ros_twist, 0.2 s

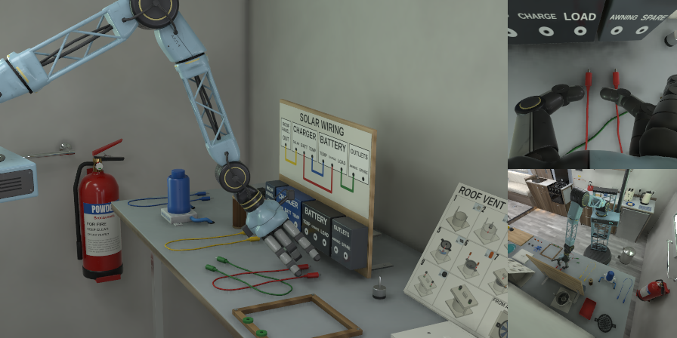R 773 -323 41, 49 -31 -81, -38 -92 12, 25, tips 0 -25 158, 30 125 157, 0 23 160, -30 125 157. Camera -490 -1793 780, 59 77 -25, 79 -61 0

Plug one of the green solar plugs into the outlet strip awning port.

twist: {linear: {x: 0.058, y: -0.010, z: -0.049}, angular: {x: 0.00, y: 0.00, z: -0.05}}
gripper: {position: 0.025}
thumb: {thumb_x: 0.000, thumb_y: 0.000, thumb_z: 0.000}
index: {index_x: 0.000, index_y: 0.000, index_z: 0.000}
middle: {middle_x: 0.000, middle_y: 0.000, middle_z: 0.000}
ring: {ring_x: 0.000, ring_y: 0.000, ring_z: 0.000}
